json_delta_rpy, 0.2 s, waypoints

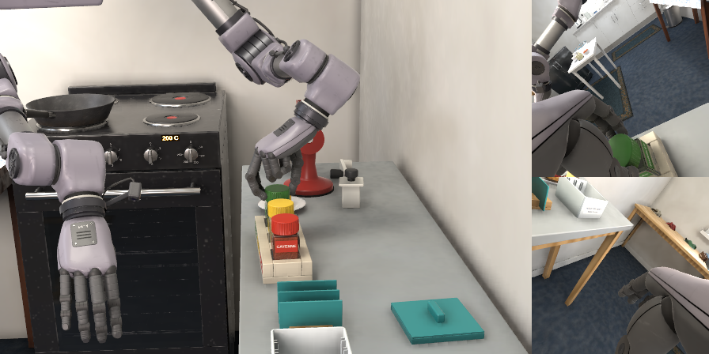R 621 41 861, 0 0 -100, 100 0 0, 96, tips 15 -12 123, 26 105 124, 5 106 125, -16 106 122, -40 102 103. L 393 374 937, 0 0 -100, 6 100 0, 38, tips 15 -21 124, 23 -72 125, 5 -74 125, -12 -42 56, -28 -40 51. Base. Camera 1597 6 1352, -92 26 -30, 28 96 -2

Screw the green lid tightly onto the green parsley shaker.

{"right": {"position": {"x": -0.5, "y": 0.2, "z": 0.0}, "rotation": {"roll": 0.1, "pitch": 0.1, "yaw": 0.1}}, "left": {"position": {"x": 0.1, "y": -0.6, "z": -2.0}, "rotation": {"roll": 0.1, "pitch": 0.0, "yaw": -4.8}, "grip": 0.25, "thumb": {"thumb_x": 0.0, "thumb_y": -1.0, "thumb_z": 0.0}, "ring": {"ring_x": 0.2, "ring_y": 0.3, "ring_z": 0.6}, "little": {"little_x": 0.2, "little_y": -0.1, "little_z": -0.1}}}
